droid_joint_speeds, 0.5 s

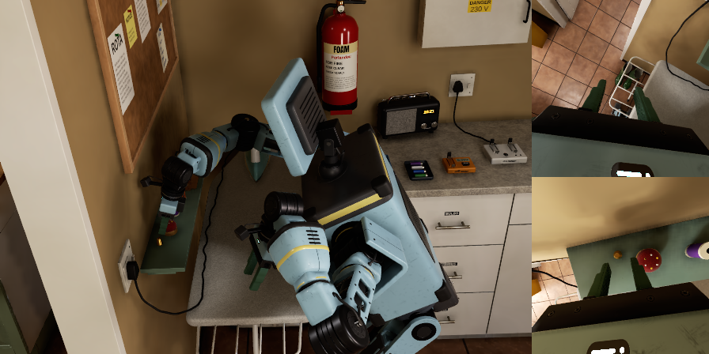R joints 137 9 -100 71 94 -81 61, 626 -22 1064, 34 0 -94, 1 -100 1, 36. L joints 156 76 -79 137 -71 110 -102, 333 338 1163, 41 11 -90, 26 -96 0, 50. Torso joints 403. Base. Camera 225 1388 2095, 5 -85 -52, -100 -2 -6

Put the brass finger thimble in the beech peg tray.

[0.00, -0.01, 0.00, -0.02, 0.00, 0.00, 0.00, 0.67, 0.00, 0.00, 0.00, 0.00, 0.00, 0.00, -0.01, 0.55, 0.000, 0.000, 0.000, 0.000]
